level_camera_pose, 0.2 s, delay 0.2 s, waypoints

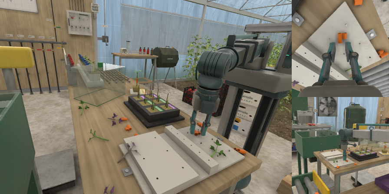R 201 275 446, 1 100 7, 99 0 -16, 24. Camera 1174, 2 35 94, 100 -7 0
R550569361501600507599500484024

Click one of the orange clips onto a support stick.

R550572362500600507599501484024
